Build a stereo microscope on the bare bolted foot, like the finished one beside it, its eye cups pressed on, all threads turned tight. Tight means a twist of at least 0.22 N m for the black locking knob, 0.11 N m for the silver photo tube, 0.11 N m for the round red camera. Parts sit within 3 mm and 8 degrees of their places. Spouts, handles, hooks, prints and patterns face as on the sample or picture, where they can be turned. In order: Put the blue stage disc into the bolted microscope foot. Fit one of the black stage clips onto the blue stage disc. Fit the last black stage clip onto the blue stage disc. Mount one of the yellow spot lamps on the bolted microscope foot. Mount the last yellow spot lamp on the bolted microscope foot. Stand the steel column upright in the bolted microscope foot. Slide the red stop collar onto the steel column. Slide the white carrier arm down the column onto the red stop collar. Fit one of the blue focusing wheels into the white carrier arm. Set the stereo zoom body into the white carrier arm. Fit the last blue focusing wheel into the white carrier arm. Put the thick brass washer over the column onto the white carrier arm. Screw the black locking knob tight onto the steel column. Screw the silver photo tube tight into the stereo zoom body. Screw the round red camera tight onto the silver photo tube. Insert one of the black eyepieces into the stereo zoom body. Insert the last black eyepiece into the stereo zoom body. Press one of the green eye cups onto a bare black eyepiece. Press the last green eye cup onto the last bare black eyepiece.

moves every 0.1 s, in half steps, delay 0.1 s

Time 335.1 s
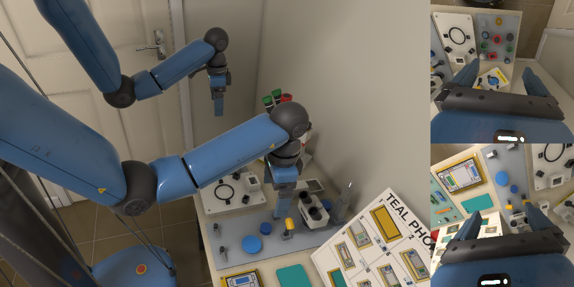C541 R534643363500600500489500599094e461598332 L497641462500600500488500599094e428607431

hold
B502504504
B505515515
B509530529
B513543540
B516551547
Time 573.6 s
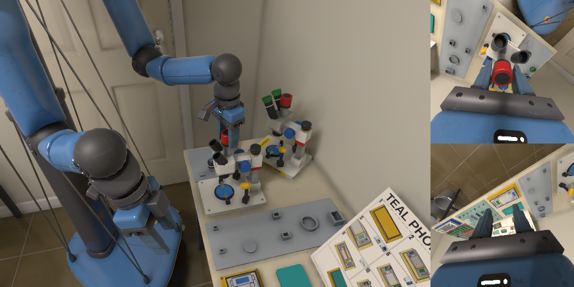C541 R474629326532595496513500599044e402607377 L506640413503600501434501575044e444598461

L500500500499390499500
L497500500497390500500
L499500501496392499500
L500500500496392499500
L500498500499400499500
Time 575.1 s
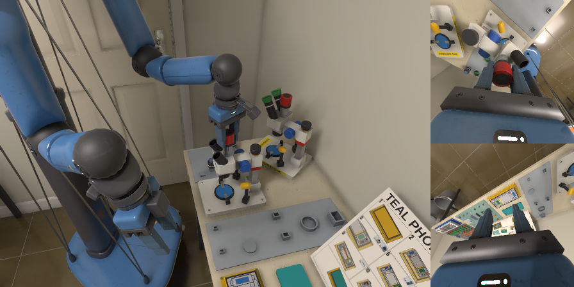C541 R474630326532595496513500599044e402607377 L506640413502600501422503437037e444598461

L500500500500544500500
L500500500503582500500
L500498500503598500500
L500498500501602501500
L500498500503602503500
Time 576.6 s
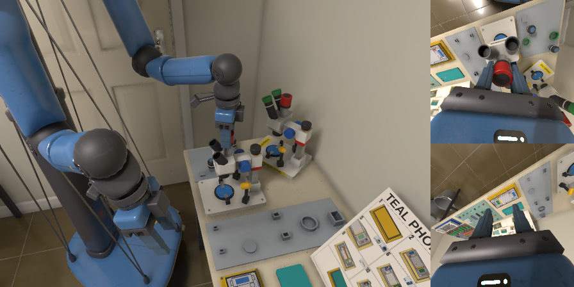C541 R474630326532595496513500599044e402607377 L506640413502600500540499592037e443599462

L501498501506602500500
L501498501506600500500
L501498501504602499500
L501498501503602500500
L501498501504602499500
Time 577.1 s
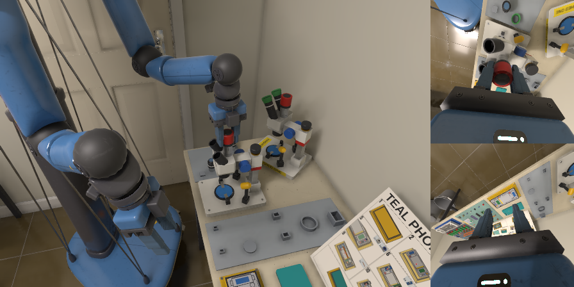C541 R474630326532595496513500599044e402607377 L506640413502600500598498518037e444598462

L500498500504602499500
L500498500504600499500
L500498500504602499500
L501498501503602500500
L501498501503602500500
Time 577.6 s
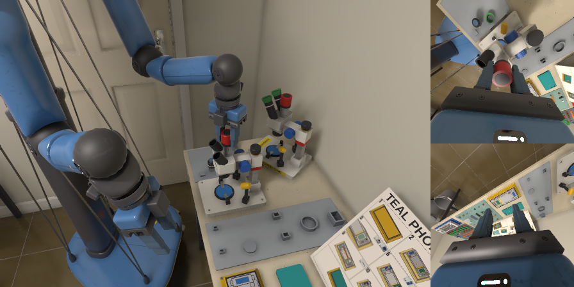C541 R474629326532595496513500599044e402607377 L506640413501600501570500429037e444598461

L500498500501602499500
L499498501501602499500
L500498500503602500500
L500498500503602500500
L500498500501594499500
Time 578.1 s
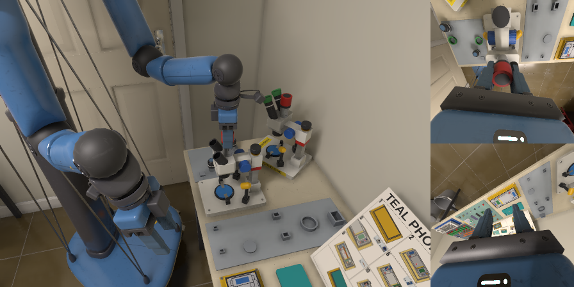C541 R474629326532595496513500599044e402607377 L506640413502600501490502400037e444598461

L500498500501558499500
hold
hold
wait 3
L500496503
hold
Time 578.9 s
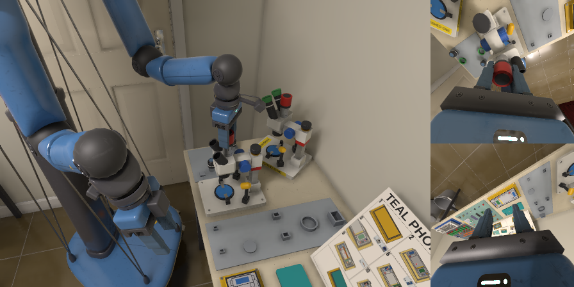C541 R474630326532595496513500599044e402607377 L506640413502600501457502410037e444598462

hold
L500496500
hold
L500496500500502500510
L500496500500502500507
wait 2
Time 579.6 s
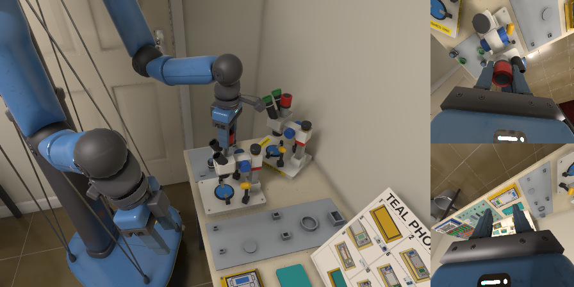C541 R474629326532595496513500599044e402607377 L506640413502600501456502410047e444598461

L499500501500492500500
L499500501499452499500
L499500501499412499500
L500500500499396499500
L500500500497392500500
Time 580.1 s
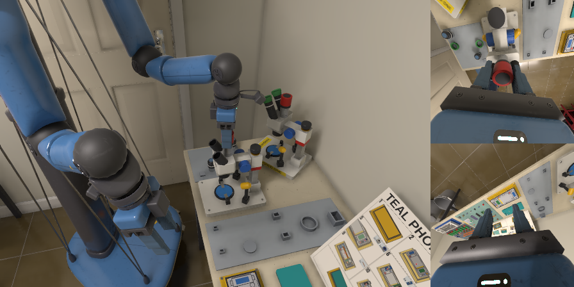C541 R474629326532595496513500599044e402607377 L506640413503600501510501401044e444598462

L500500500497390500500
L500500500499390499500
L500500500499392499500
L500500500496392499500
L499500501496392499500
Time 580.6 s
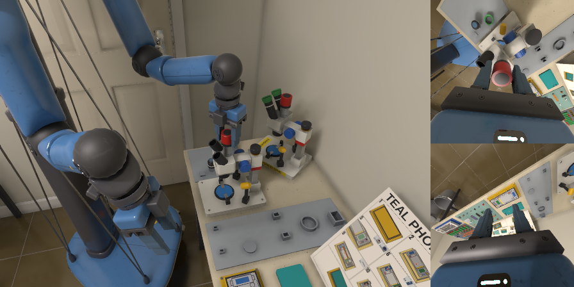C541 R474629326532595496513500599044e402607377 L506640413502600501591498459044e444598462

L499498501499390499500
L500498500499390499500
L501500499497392500500
L500500500497392500500
L500498500497390500500
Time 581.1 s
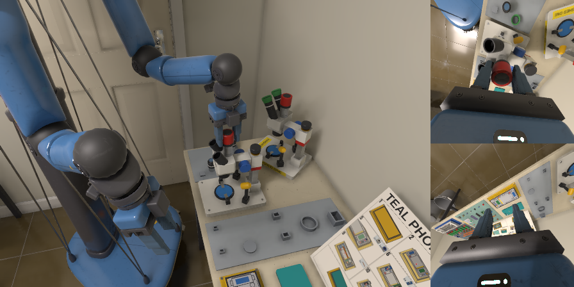C541 R474629326532595496513500599044e402607377 L506640413502600501582497558044e444598462

L500500500499392499500
L500500500499392499500
L497500500497390497500
L499498501496390499500
L500500500496392499500
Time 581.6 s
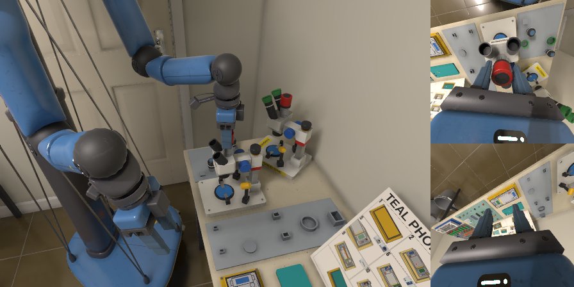C541 R474629326532595496513500599044e402607377 L506640413503600501491499600044e444599462

L500500500497392500500
L500500500497392500500
L500498500499392499500
L500498500499390499500
L500500500497390497500
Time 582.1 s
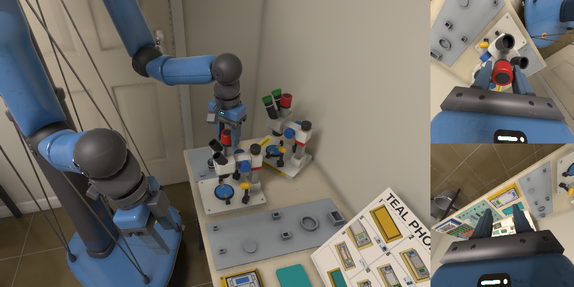C541 R474629326532595496513500599044e402607377 L506640413502600501410502543044e444598461

L500500500497392497500
L499500501497392500500
L500498500497390500500
L500500500499398499500
L500500500499438499500
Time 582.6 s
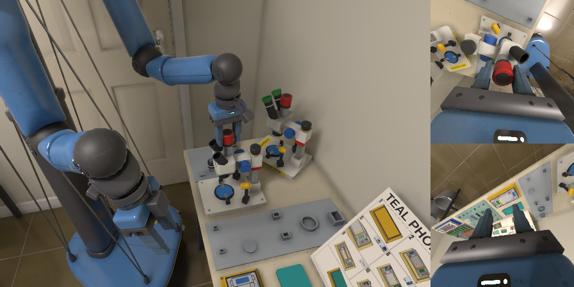C541 R474629326532595496513500599044e402607377 L506640413502600502417503445044e444598461

L499500501499480499500
hold
L500500500500500500460
L500498500500500500460
L500498500500500500460
hold
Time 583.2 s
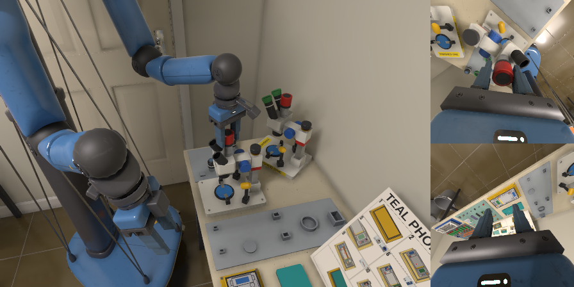C541 R474629326532595496513500599044e402607377 L506640413503600501422503437044e444598462

hold
L500500500500500500490
L500500500500508500490
L500500500501544501490
L500500500503582500500
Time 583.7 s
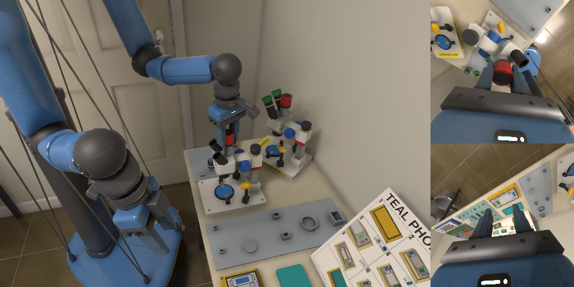C541 R474629326532595496513500599044e402607377 L506640413502600501421503439037e444598462

L500500500503598500500
L500500500504600501500
L501500501504602501500
L501500501503602503500
L500500503504602501500
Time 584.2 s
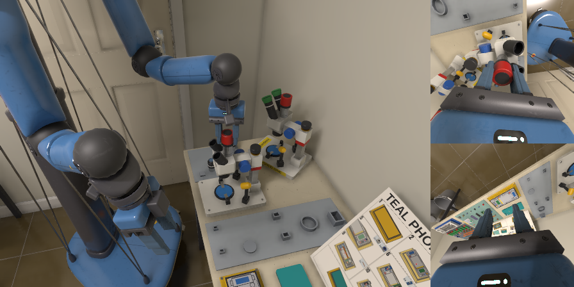C541 R474629326532595496513500599044e402607377 L506640413503600501405502533037e444598462

L499500501503602500500
L499500501504602501500
L500500500504600501500
L501500501504600501500
L500500503504602501500
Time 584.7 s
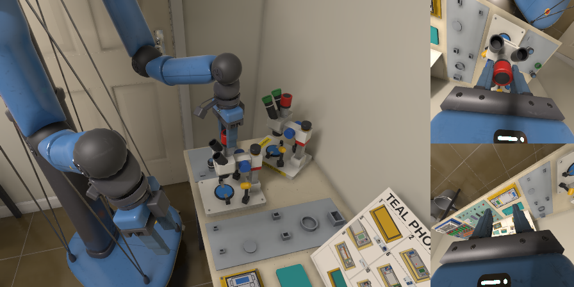C541 R474629326532595496513500599044e402607377 L506640413502600500473501596037e444598462

L500500503506602500500
L499500501504602499500
L500498503504602499500
L501498501506602500500
L501498501506602500500
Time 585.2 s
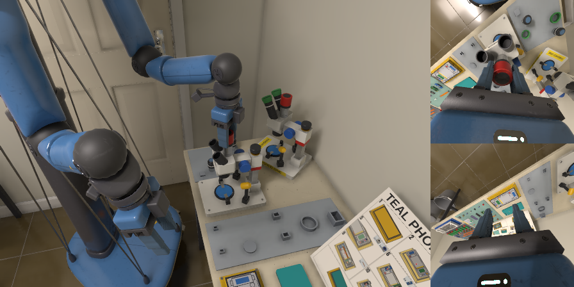C541 R474630326532595496513500599044e402607377 L506640413502600500565499576037e444598462

L500498503504602499500
L500498503504602499500
L501498501504602499500
L501498501504600499500
L501498501504600499500
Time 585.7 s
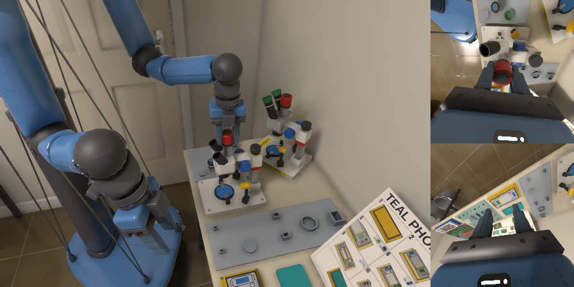C541 R474629326532595496513500599044e402607377 L506640413502600500599498489037e444598462

L501498501504602499500
L501498501503602500500
L501498501503602500500
L501498501501602499500
L500498500501602499500
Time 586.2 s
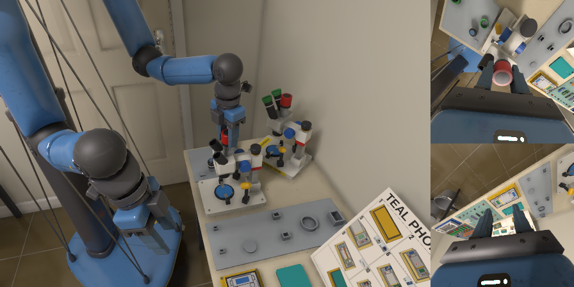C541 R474629326532595496513500599044e402607377 L506640413501600501547500412037e444598462

L500498500503602500500
L500498500503602500500
L501498501501594499500
L501498501501558499500
L500498500501520499500
